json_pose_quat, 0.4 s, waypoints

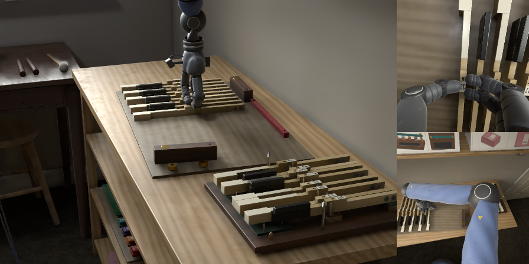R 787 -74 37, 0 0 -100, 10 100 0, 6, tips 0 -15 159, 15 13 160, -15 13 160. Base. Camera 173 -1884 714, 30 88 -37, 94 -33 -1
{"arm": {"position": [0.787, -0.074, 0.037], "rotation": [0.001, -0.048, -0.999, 0.001], "gripper": 0.006, "thumb": [0.000, -0.015, 0.159], "index": [0.015, 0.013, 0.160], "middle": [-0.015, 0.013, 0.160]}, "base": [0.000, 0.000, 0.000]}

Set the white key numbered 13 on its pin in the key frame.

{"arm": {"position": [0.787, -0.074, 0.042], "gripper": 0.000, "thumb": [0.000, -0.007, 0.155], "index": [0.015, 0.007, 0.157], "middle": [-0.015, 0.007, 0.158]}}
